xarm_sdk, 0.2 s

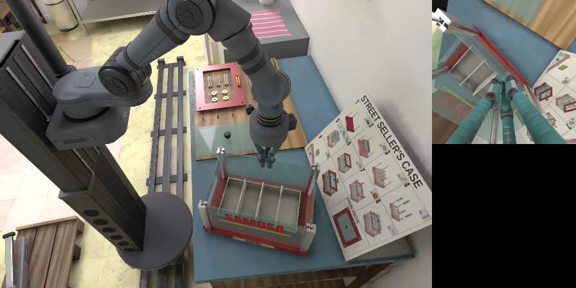R 563 -159 162, 0 1 -100, 36 93 1, 10. Base. Camera 439 -643 875, -3 63 -77, 99 -9 -10
arm.set_servo_cartesian([562.8, -159.2, 162.0, 179.5, -0.2, 158.6])
arm.set_gripper_position(64)
base.move(0.0, 0.0, 0.0)

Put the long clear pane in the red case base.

arm.set_servo_cartesian([562.6, -159.1, 162.0, 179.5, -0.2, 158.6])
arm.set_gripper_position(187)
